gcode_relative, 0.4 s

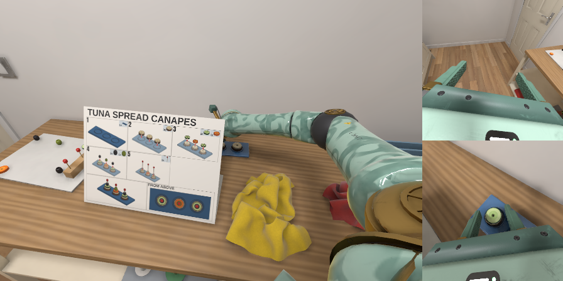R 646 -431 45, 70 5 -71, 8 -100 2, 52. L 281 573 324, 82 39 -43, 37 -92 -12, 110. Base. Head -38 38. Camera 123 -54 538, 62 -49 -61, -62 -78 0

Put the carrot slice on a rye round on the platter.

T1 G91 G1 X0.1 Y0.5 Z37.5
